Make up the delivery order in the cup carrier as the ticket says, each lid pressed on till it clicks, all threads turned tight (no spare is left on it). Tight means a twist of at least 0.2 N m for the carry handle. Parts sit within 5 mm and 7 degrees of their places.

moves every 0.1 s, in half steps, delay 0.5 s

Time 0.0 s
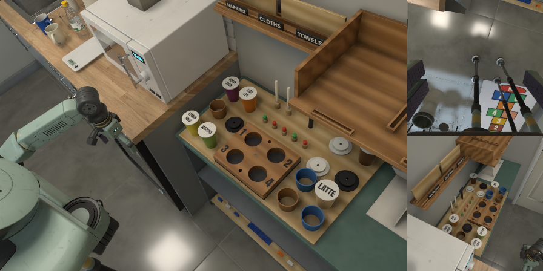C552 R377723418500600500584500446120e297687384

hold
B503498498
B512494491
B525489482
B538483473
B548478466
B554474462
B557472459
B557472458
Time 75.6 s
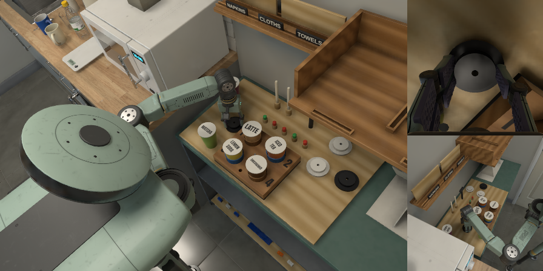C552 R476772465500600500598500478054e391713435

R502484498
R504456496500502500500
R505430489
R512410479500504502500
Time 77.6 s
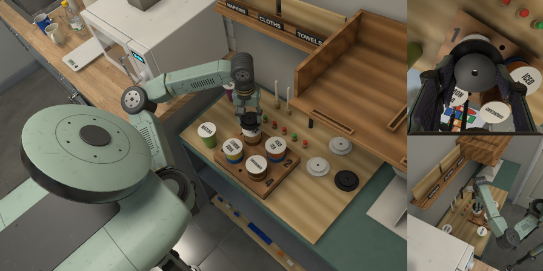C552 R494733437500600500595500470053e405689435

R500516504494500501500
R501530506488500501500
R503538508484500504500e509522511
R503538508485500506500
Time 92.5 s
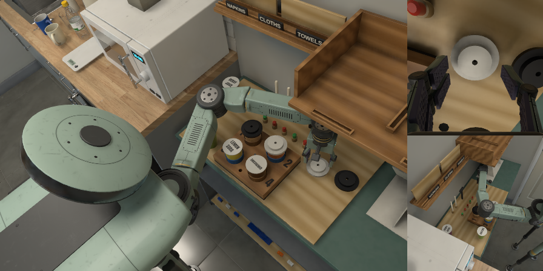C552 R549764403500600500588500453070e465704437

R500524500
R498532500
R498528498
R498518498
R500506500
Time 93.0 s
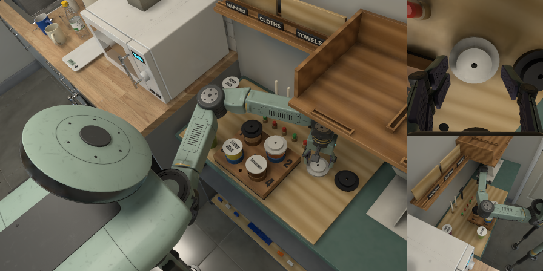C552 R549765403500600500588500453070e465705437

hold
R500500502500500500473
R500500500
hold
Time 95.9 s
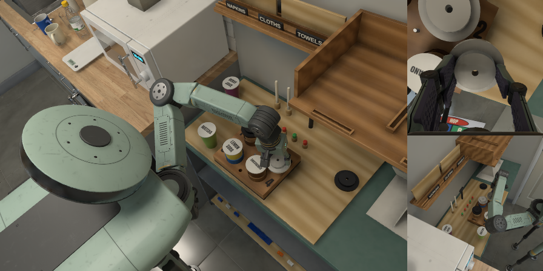C552 R510739396512599508591492460053e427691439

R426498555497500508500e423494458
R450508538497500506500e451502473
R476514519e474504487
R491516507e487494489
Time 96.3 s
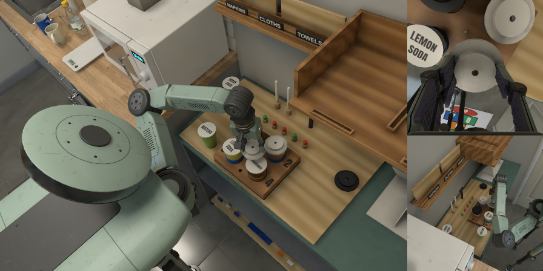C552 R491733408506600503592496461053e405695437

R498512500
hold
hold
hold
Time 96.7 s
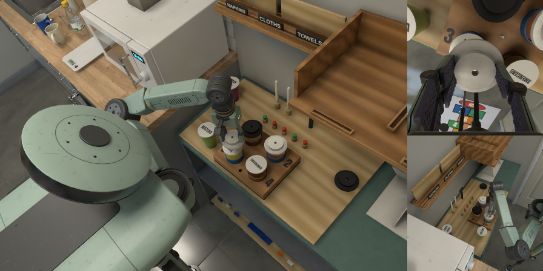C552 R476732419501600500592499461053e388694429

R500516504496500502500
R503532506490500503500
R503540506487500506500
R503538506485500506500
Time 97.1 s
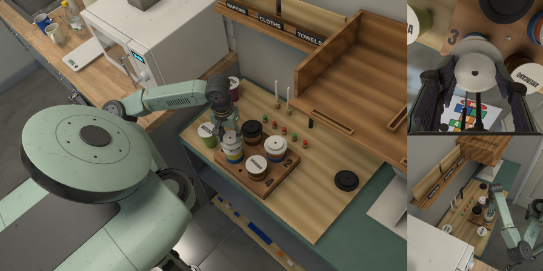C552 R474734420500600500592500461053e387694428

R500526504489500505500
R500514502494500503500
R500506496
R497504494500498500500
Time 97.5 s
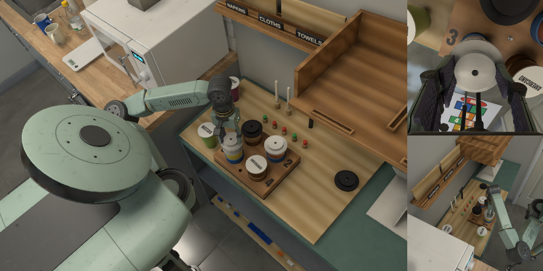C552 R475738421498600495592500461053e387696429

R497504494502488500500
R498504496506480499500
R500506496514492496500
R500506496517510492500
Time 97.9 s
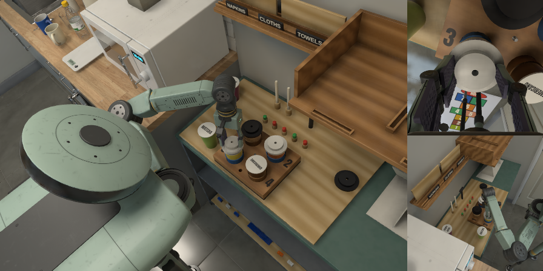C552 R475743421495599488592500461053e389699431

R500512498515516492500e485504492
R500520500508510495500
R500524500502504500500
R500530502
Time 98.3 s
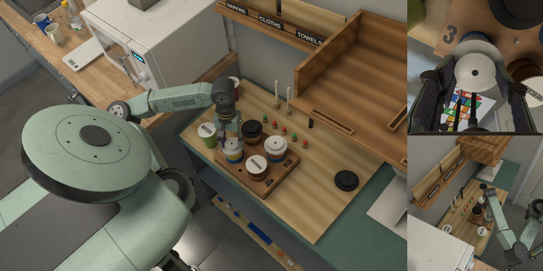C552 R474744420496600491595501469053e388699430

hold
hold
R500514502
R500504500
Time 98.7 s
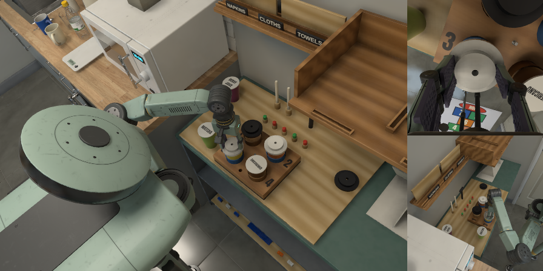C552 R474745420501600500592499461053e385699428

R500502500
hold
hold
R500502502500500500517
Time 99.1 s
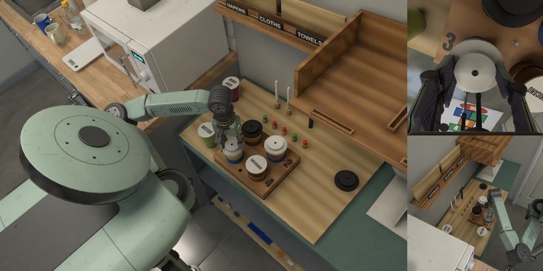C552 R474746420500600501592500461053e385699429

hold
hold
R500500500
hold
hold
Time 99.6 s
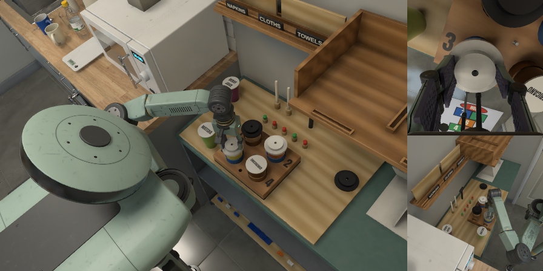C552 R474746420500600500592500461053e385699428

R500494500
R500480500
R511472493
R530470481502500498500
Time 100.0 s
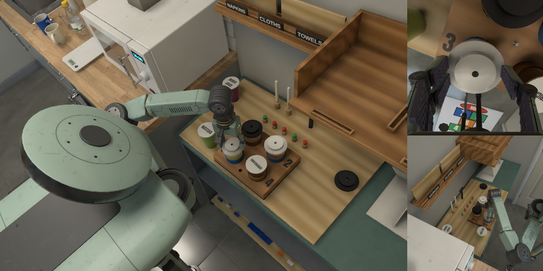C552 R474746420500600500592500461070e385699428

R556478463506502497500
R577488451510502497500
R590496442509502495500
R596502439509502493500e614478533
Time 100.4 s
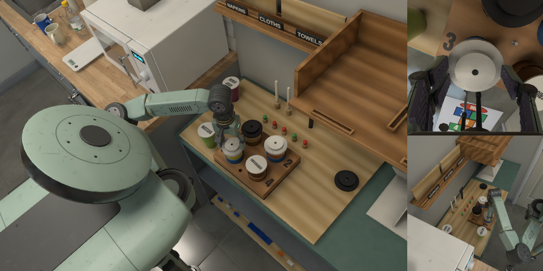C552 R474744420500600500592500461070e385698428

R598508439509502491500e622492532
R598516443509502491500e632514531
R599524449509502493500e631510519
R599530453505502493500
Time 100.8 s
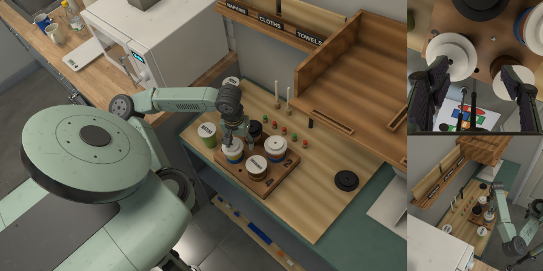C552 R484739413502600504592500460070e397691432

R600534461e621516500
R605536464e623540500
R606540472498502500500e616542493
R608540478494504503500
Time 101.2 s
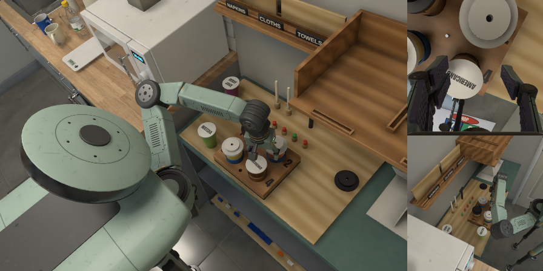C552 R504741401506599511591499459070e422688438

R605534486490504503500
R610534490489504505500
R612534493489504505500
R612536493489506505500e590522458
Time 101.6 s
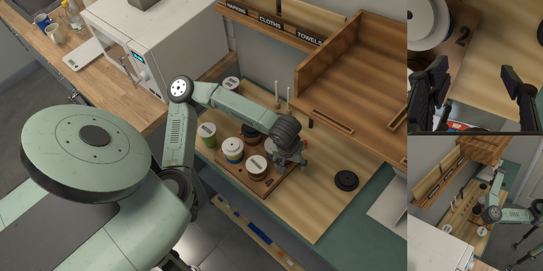C552 R525747392508599514591498458070e448691438

R598536495491504505500
R578534497492504503500
R548532499496502500500
R520526502
